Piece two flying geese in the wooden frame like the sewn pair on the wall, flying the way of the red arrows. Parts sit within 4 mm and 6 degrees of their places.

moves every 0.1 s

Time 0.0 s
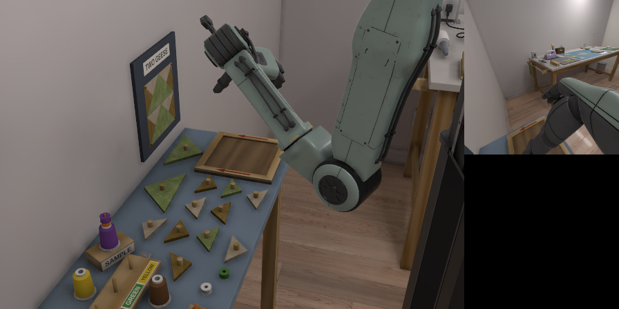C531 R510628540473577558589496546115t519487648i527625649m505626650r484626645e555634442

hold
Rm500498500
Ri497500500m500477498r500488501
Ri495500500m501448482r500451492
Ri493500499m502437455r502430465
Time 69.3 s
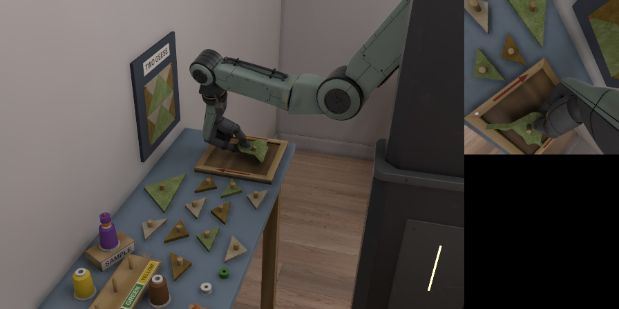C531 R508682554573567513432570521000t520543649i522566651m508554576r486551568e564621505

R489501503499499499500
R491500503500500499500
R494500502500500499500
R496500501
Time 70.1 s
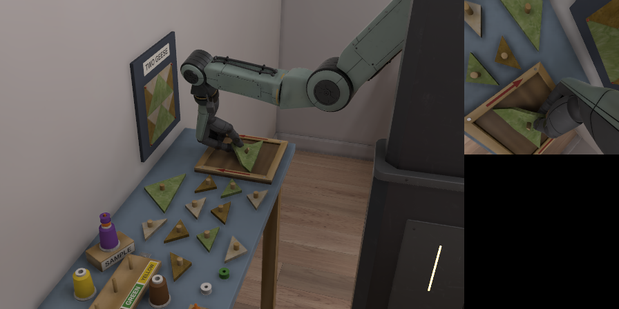C531 R504682555575565513434572521000t520543649i522566651m508554576r486551568e558617508

Rt500501500i500499500
R500499500t500499500i500501500
hold
Rt500499500i500501500
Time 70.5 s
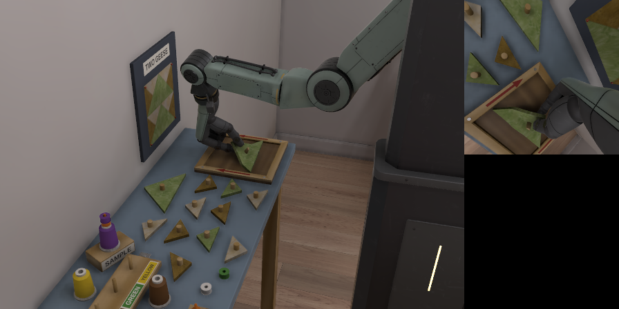C531 R504682555575565513434572521000t519541649i522567651m508554576r486551568e558617508

Rt500499500
Rt500495499i499505499m500500501r500500501
Rt500493499i498510499m500501504r500498505
Rt500494500i499509499m500500506r500499506
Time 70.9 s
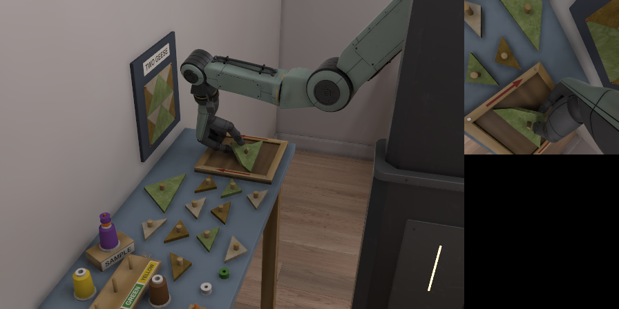C531 R504682555575565513434572521009t519536648i521574650m508555578r487550571e558617508

Rt500498500m500498509r500499506
Ri500501500m500499505r500499506
Rm500500503r500498505
R499500501m500500503r500499504
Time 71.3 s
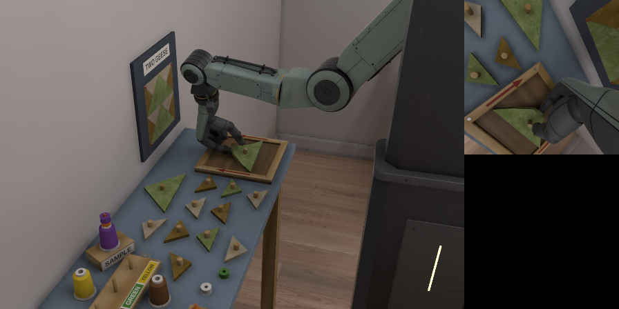C531 R504682555575565513434572521011t519535648i521577650m508553585r487548578e558617508

R498499502
R495498502
R492498503m499500502
R490498503
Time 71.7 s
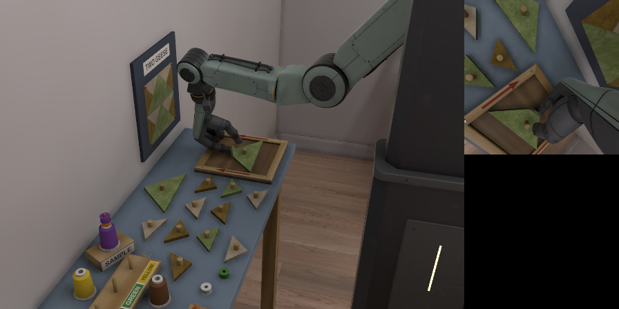C531 R501682556575565513434572521011t519535648i521577650m508553588r486548580e556615509

R487497504
R488494504499501501500m500500501
R491491503498501503500
R496488503496502507500
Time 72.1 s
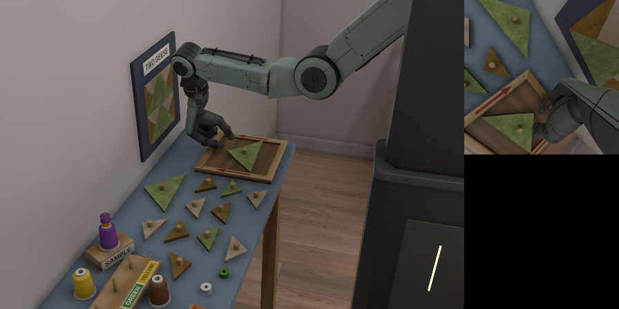C531 R496679558573568510432570520010t519535648i521577650m508553589r486548580e552611511

R501485502494504512500
R507485502491506516500
R512486501488508519500
R516489500487509522500
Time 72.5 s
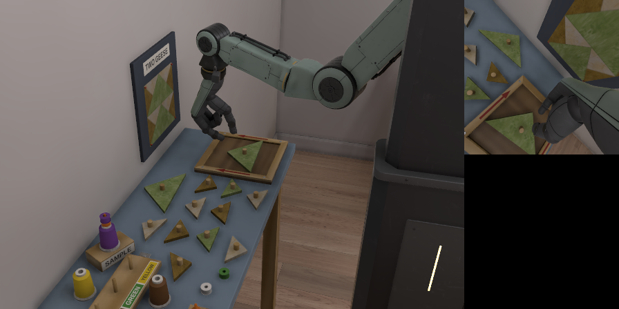C531 R499673558552585493417553518010t519535648i521577650m508553590r486548580e563618513

R520494500485510525500
R524499499483510527500
R525504498483510527500
R523508498485510525500
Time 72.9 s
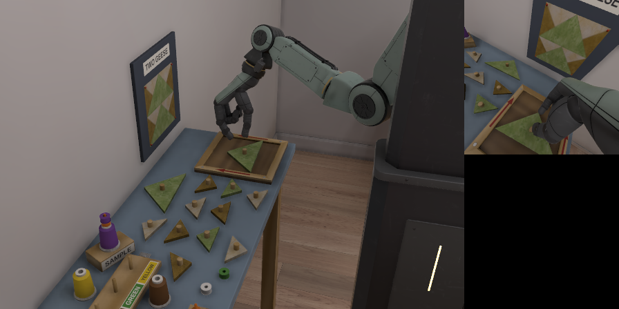C531 R507673556513593467405521522010t519535648i521577650m508553590r486548580e584627510

R520510498487509521500
R515511498490507516500
R509509499494504510500
R505506500497502505500
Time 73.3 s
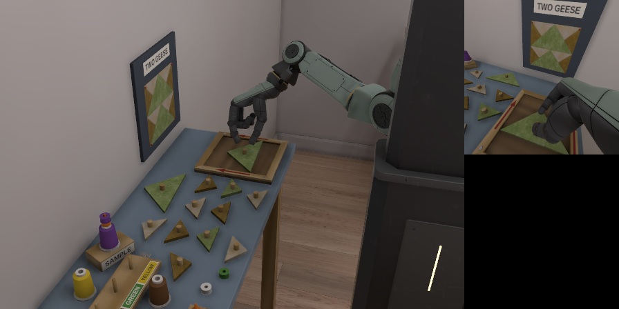C531 R511677555490589455404503529010t519535648i521577650m508553590r486548580e595631505

R502504500498501502500
hold
hold
hold
R499503499500499500500
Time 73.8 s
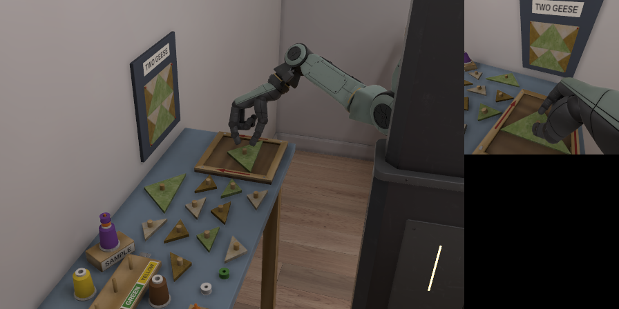C531 R512678555488588454404503529010t519535648i521577650m508553590r486548580e595631504

R498506500500498500500
R498510500
R499511500
R500509500
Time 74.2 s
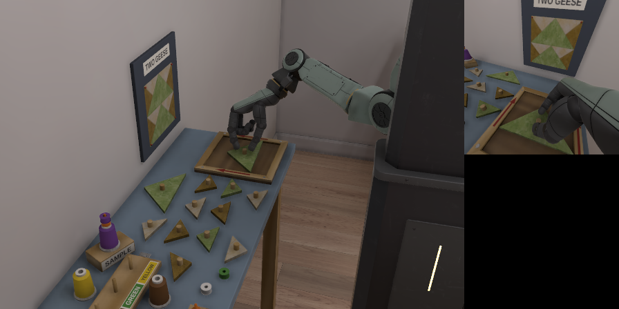C531 R511682555489588454404503528010t519535648i521577650m508553590r486548580e595631505

R500506500
hold
R500501500
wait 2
Rt500501500i500498500
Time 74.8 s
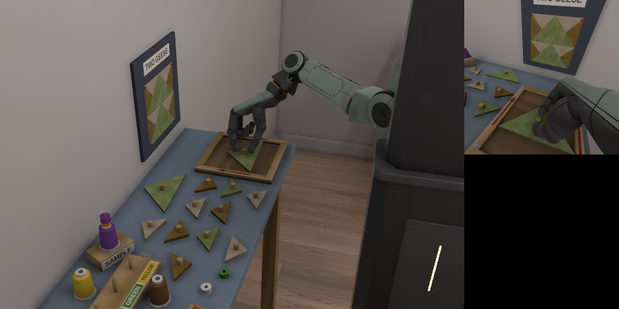C531 R511683555489588454404503528010t519535648i521577650m508553590r486548580e595631505

Rt500504500i500495500
hold
Rt500504500i500495500
Rt500504500i501495500
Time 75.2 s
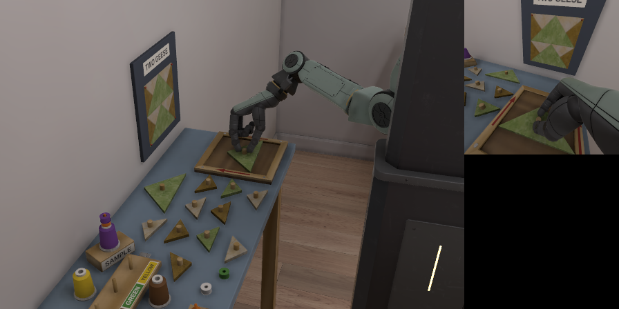C531 R511683555489588454404503528003t519540648i521571650m508553590r486548580e595631505

hold
Rt500504500
Rt500502499i500497499
Rt500502499i500496499m500500497r500500497
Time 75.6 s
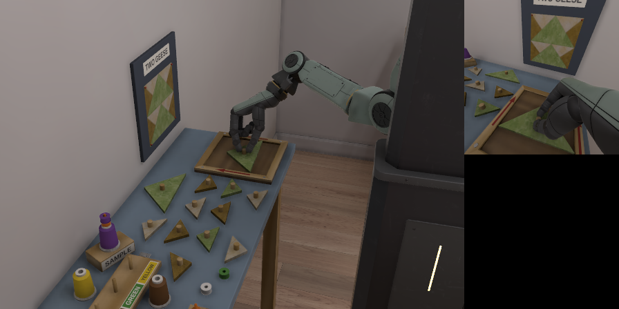C531 R511683555489588454404503528001t519541649i522569650m508553590r486548579e595631505

R500498500t500503499i500495499m500500496r500500496
R500496500
R500495500m500500496r500501497
R500495500t501504499
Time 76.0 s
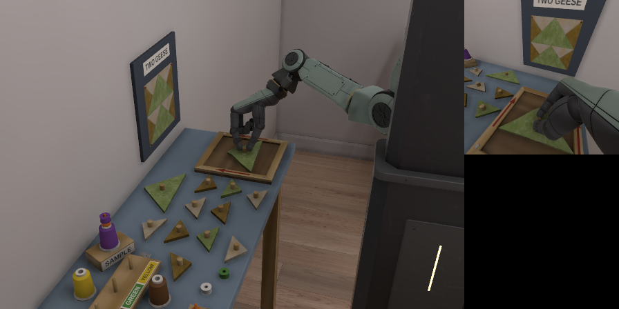C531 R511681555489588454404503528001t519541649i522568651m508553584r486549575e595631505

hold
R500499500
hold
hold
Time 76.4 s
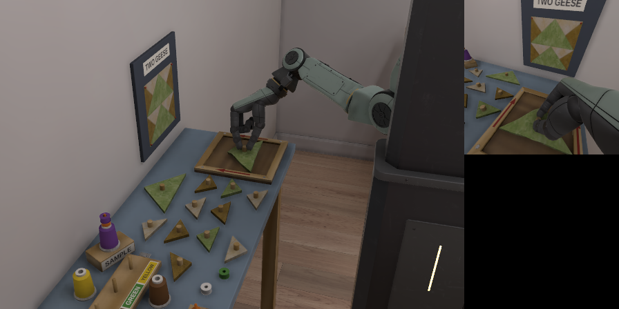C531 R511681555489588454404503528000t520541649i522568651m508553583r486550574e595631505

R501500500
R502500500
R505500499500501500500
R507500498
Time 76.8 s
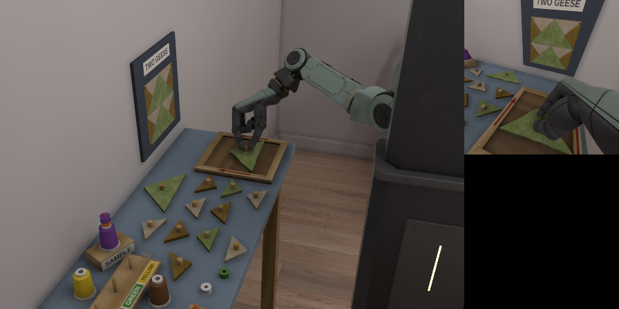C531 R512681555489588454404503529000t520541649i522568651m508553583r486550574e595631505

R509500497500501500500
R511499497500502500500
R512500497500502500500
R512500496500501500500
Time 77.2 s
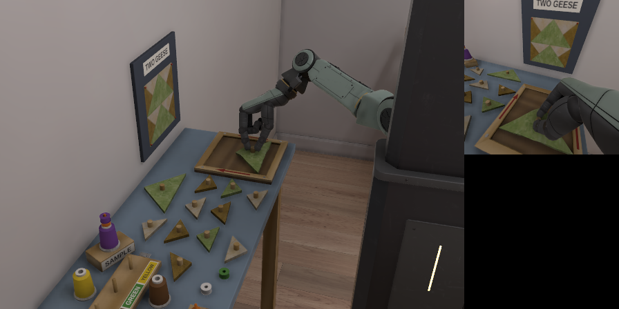C531 R517681553487588455405503531000t520541649i522568651m508553583r486550574e599632501

R510500497500501500500
R508500498
R505500499
R503500500
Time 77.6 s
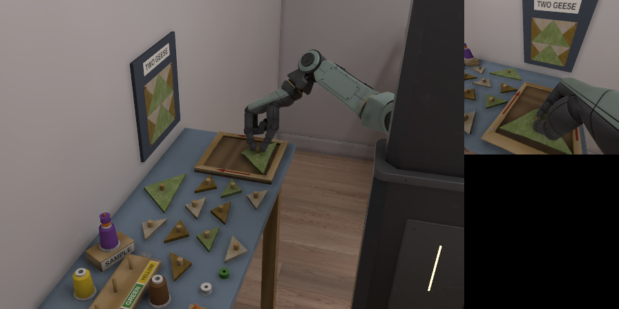C531 R520681552487588455405503532000t520541649i522568651m508553583r486550574e601633498

hold
hold
R500500500500501500500
hold
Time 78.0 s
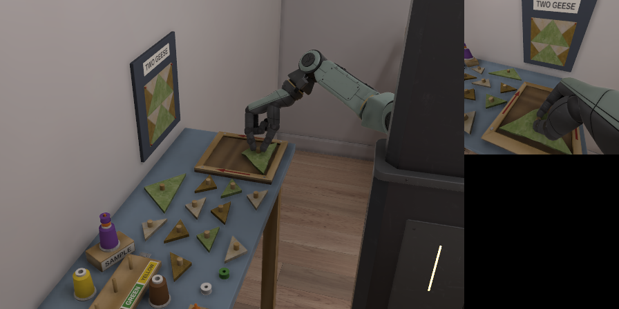C531 R520681553487588455406503533000t520541649i522568651m508553583r486550574e601633498

hold
R503499498
R505499497500499500500
R504502498
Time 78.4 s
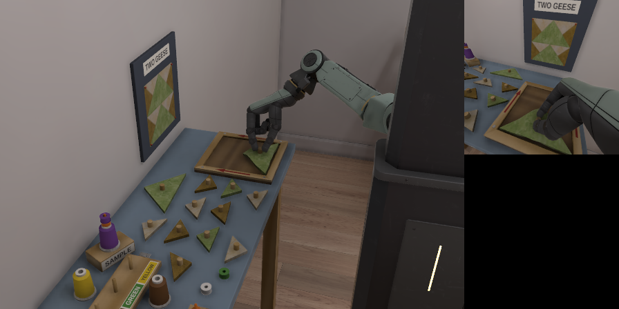C531 R522681552487588455405502532000t520541649i522568651m508553583r486550574e601633497

R502505499
R501506499
R502504500
hold
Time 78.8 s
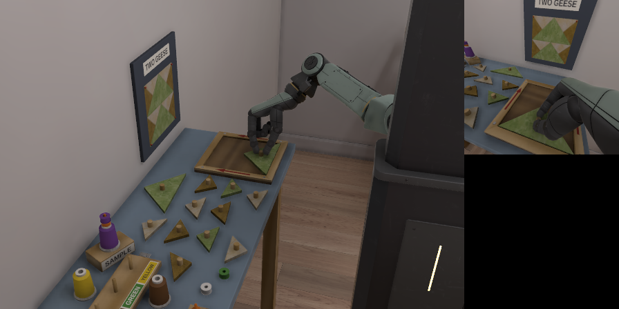C531 R522683552487588455405503532000t520541649i522568651m508553583r486550574e602634497

hold
hold
Rt500502499i500498499
Rt501500500i500499500
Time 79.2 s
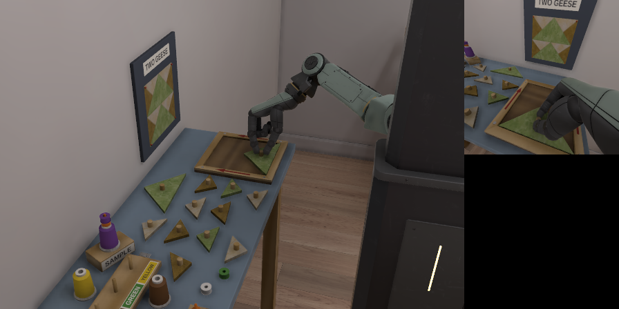C531 R522683552487588455405503532001t520541648i522568650m508553583r486550574e602634497

Rt500499500i500501500
Ri500501500
Rt500499500i500501500
Rt500499500i500502500
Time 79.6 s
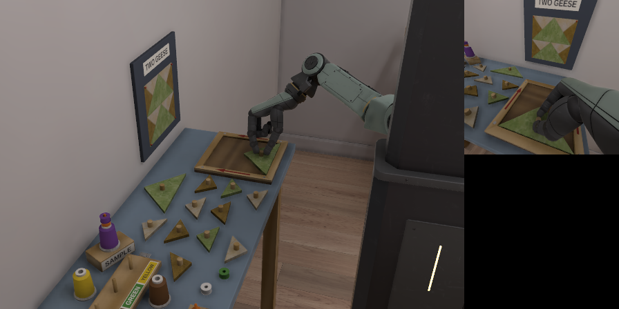C531 R522683552487588455405503532003t520539649i522569651m508553583r486550574e602634497

Rt500495500i499505500
Rt500495500i499508500m500500503r500499503
Rt500497500i499506500m500499504r500499504
Rt500501500m500499504r500499504
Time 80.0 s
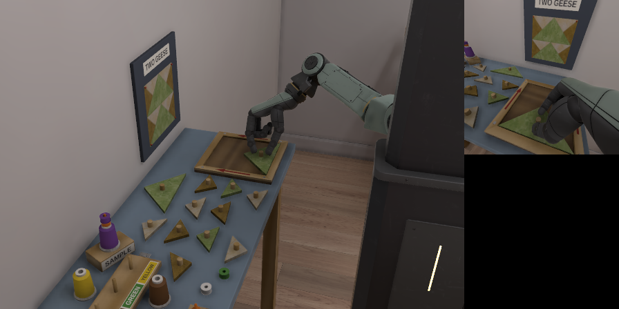C531 R522683552487588455405503532010t519535649i521576650m508552587r487548577e602634497

Rt500501500m500500503r500500503
hold
R500497499
R500492499m500500501
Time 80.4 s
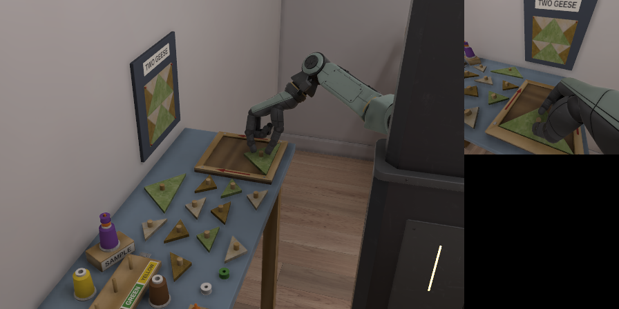C531 R522682551487588455405503532010t520536649i521577651m508552589r487549580e602634497

R497487497
R493483494
R485486487
R475493478500501500500
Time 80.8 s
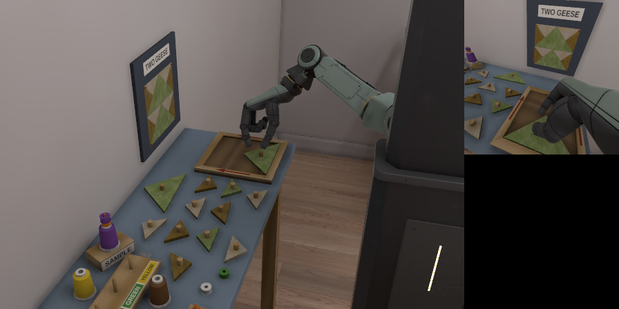C531 R519676548487588455405503532010t520536649i521577651m508552589r487549580e601634496

R467498471
R462500466
R459501464500501500500
R459501464
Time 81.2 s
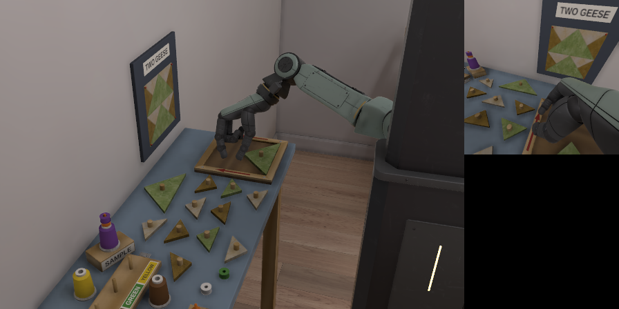C531 R500676532488589455406504533010t520536649i521577651m508552589r487549580e599634493

R463504467
R469509472500501501500
R477511480
R487509489
